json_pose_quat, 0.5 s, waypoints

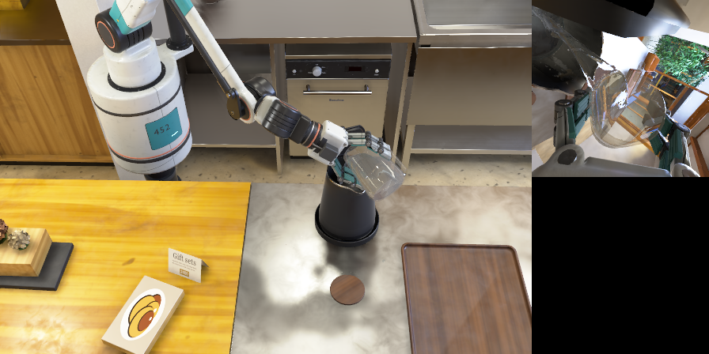R 876 167 288, 69 53 -49, 25 47 85, 92. Camera 1486 -618 1305, -55 41 -73, 65 76 -6
{"arm": {"position": [0.876, 0.167, 0.288], "rotation": [0.272, 0.295, 0.812, 0.424], "gripper": 0.092}}

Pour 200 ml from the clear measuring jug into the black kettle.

{"arm": {"position": [0.875, 0.167, 0.291], "rotation": [0.298, 0.280, 0.806, 0.428], "gripper": 0.078}}
